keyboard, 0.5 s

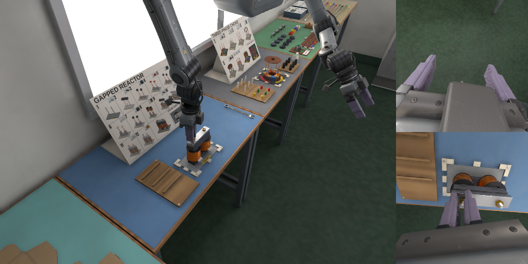R -31 658 724, 0 100 0, 33 0 94, 14. L 632 590 799, 52 71 -48, -68 0 -73, 94. Base. Camera 799, -1 66 75, 100 1 0

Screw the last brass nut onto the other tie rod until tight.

R> d5 w5 e55 x5
